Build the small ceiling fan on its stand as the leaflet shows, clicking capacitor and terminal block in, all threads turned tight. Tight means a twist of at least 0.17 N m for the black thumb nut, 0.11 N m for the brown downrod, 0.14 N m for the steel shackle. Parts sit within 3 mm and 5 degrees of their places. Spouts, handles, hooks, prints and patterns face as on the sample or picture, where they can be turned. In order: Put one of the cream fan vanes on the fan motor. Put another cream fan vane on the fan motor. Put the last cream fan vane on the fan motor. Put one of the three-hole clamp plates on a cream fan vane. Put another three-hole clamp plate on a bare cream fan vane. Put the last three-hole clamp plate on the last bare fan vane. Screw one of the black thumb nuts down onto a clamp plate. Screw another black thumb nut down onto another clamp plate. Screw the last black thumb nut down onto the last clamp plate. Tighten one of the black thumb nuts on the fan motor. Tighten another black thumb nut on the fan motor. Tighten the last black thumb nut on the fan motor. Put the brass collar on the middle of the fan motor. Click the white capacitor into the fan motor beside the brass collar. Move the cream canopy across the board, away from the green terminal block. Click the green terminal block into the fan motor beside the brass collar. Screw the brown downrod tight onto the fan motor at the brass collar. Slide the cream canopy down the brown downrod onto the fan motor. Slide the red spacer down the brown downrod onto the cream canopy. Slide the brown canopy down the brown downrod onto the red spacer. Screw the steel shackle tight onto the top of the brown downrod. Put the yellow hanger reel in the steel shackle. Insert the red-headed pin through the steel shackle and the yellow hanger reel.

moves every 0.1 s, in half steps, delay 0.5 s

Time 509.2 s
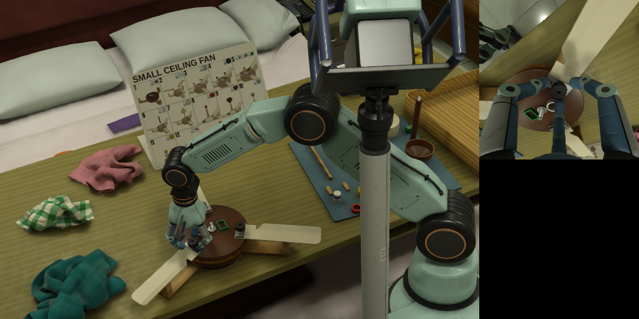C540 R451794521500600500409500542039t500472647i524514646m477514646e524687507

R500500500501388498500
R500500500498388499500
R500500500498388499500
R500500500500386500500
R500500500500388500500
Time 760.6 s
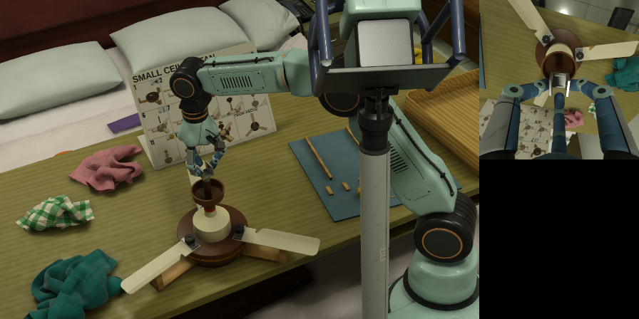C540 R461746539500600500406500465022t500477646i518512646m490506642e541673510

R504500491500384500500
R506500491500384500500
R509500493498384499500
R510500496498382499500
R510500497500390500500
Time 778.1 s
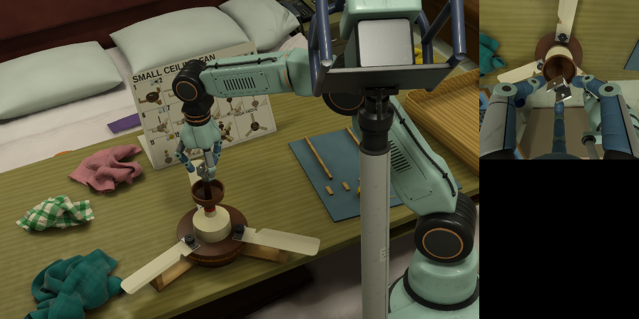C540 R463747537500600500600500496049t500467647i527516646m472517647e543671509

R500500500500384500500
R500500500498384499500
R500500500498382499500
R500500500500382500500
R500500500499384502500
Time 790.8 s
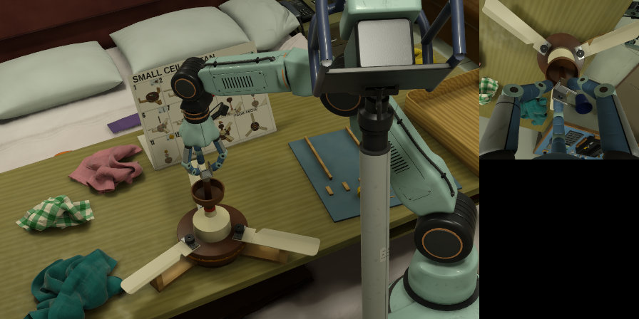C540 R462747539500600500535500406027t500482643i521510645m480510645e542672510

R509500495502618501500t500501500m510496496
R507500494500616500500
R506500491498614499500
R504500491500616500500
R502500490500616500500
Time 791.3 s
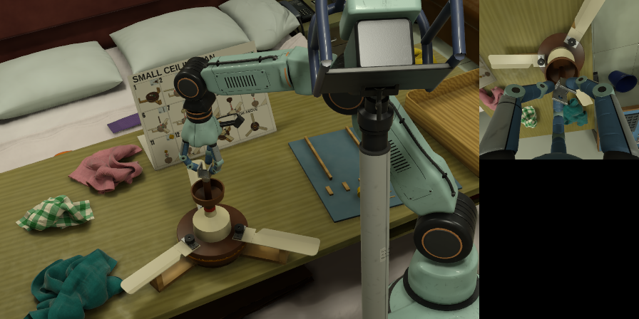C540 R464747539500600500450500414024t500484643i520509646m480509645e544670510

R500500489500616500500
R497500490500616500500
R496500490500618500500
R493500491500614500500
R492500493500616500500
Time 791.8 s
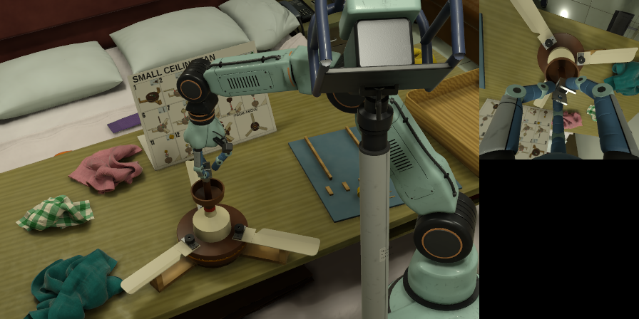C540 R465747537500600500400500505024t500484643i520509646m480509646e545669509

R491500494500616500500
R491500496500616500500
R490500498500616500500
R489500500500618500500
R490500503502616501500
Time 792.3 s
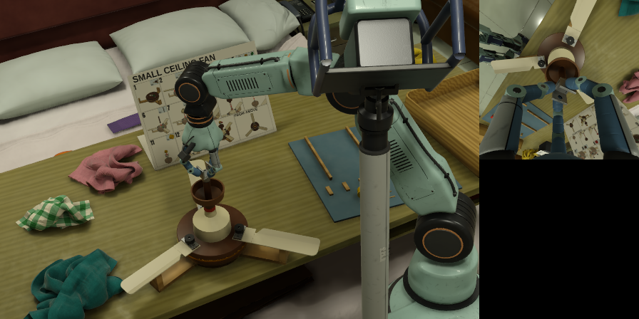C540 R464747535500600500458500591024t500484643i520509645m480509646e544670508

R491500505502618501500i490497496
R491500505500618500500
R493500506500614500500
R495500507502608501500
R496500505502568501500
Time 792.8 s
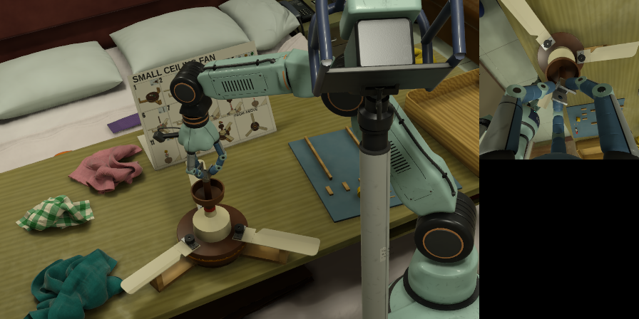C540 R461747535500600500561500579024t500484643i520509645m480509646e542672509

hold
R497500501500504500500
hold
R496500499
Rm510496496
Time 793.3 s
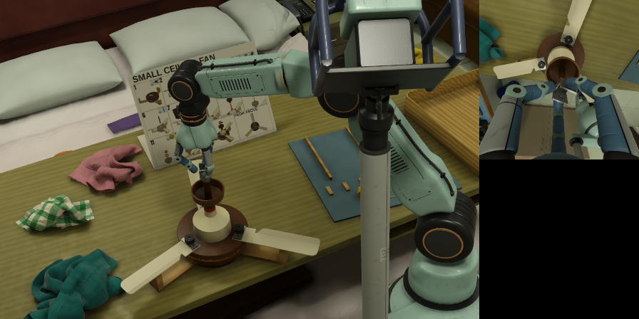C540 R461747537500600500599500489024t500484643i520509646m480510646e541673510

Rt500496501i494499498m506499498
Rt500489502i502504500m498503500
Rt500484503i507507501m492506501
R498500499i508507501m491506501
Ri507507501m492505501
Ri504503500m497503500
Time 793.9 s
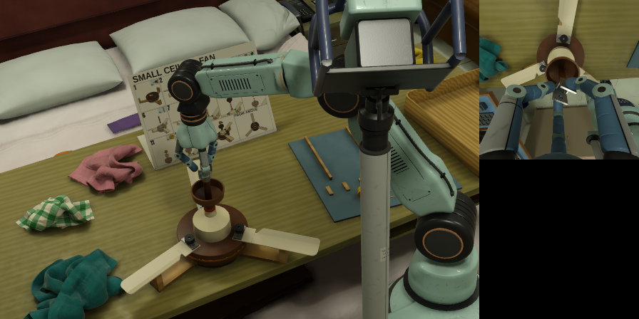C540 R461747537501600500599499484024t500484643i520509646m480509646e541673510

Rt500499500i501501500m499501500
Ri500499500
R502500501
hold
R504500500
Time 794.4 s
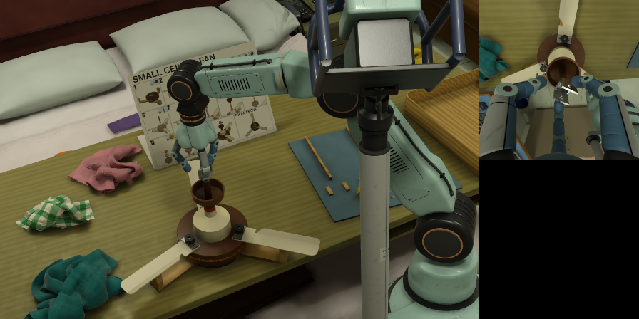C540 R460747537500600500599500485049t500468647i528517647m472516647e541673510

R507500499
R510500497
R512500498500498500500
R507500499500486500500
R503500499500470500500
R500500500500450500500
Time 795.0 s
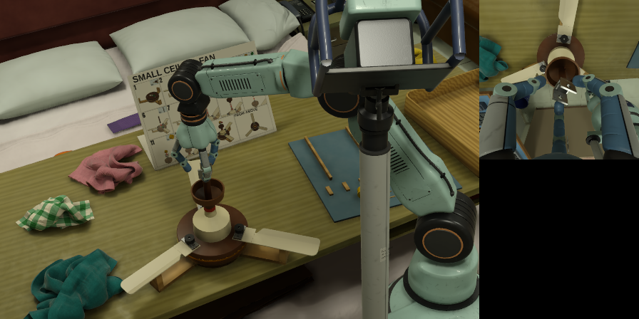C540 R461747537500600500599500485050t500468646i529516647m472516646e542672510

R500500500500428500500
R500500500500406500500
R500500500500392500500
R500500500498384499500
R500500500498382499500
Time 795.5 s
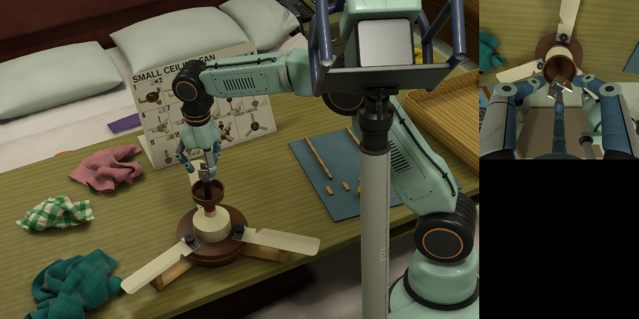C540 R463747537500600500600500501050t500468646i529516647m472516646e543671509

R499500502500382500500
R500500500500382500500
R500500500498382499500
R500500500498382499500
R500500500500382500500
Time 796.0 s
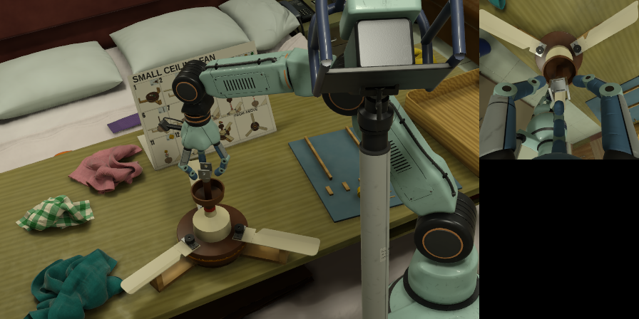C540 R463747537500600500558500581050t500468646i529516647m472516646e543671509

R500500500500382500500
R500498500498382499500
R500500500498384499500
R500500500500382500500
R500500500500382500500
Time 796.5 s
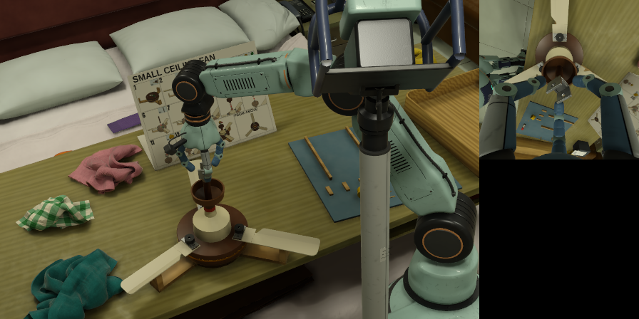C540 R463747537500600500453500588050t500468646i529516647m472516646e543671509

R500500500498384499500
R500500500498384499500
R500500500500382500500
R500500500500380500500
R500500500500382500500
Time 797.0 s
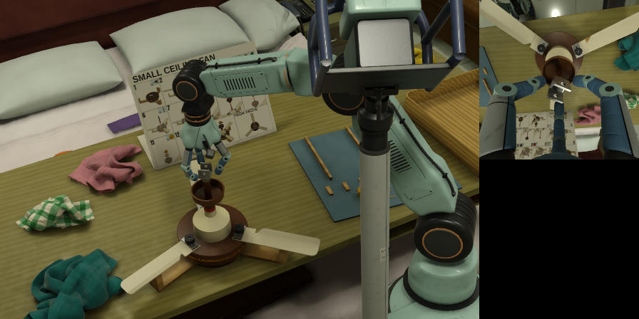C540 R463747537500600500400500497050t500468646i529516647m472516646e543671509

R500500500500384500500
R500500500500390500500
R500500500500402500500
R500500500500436500500
R500500500500468500500
